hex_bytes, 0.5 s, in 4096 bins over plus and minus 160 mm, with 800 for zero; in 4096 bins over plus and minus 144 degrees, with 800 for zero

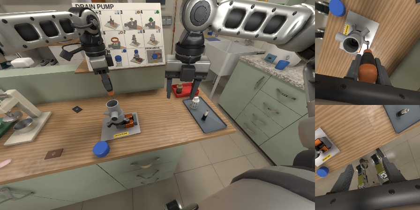R 77 221 279, 0 100 0, 100 0 -7, 66. L -211 245 381, -1 100 -1, -41 1 91, 29. Base. Head -20 44. Camera 473, 0 69 72, 100 0 0

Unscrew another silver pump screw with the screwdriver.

8008008008008008006667F18007FE80F7FB46FFFF800800800800800
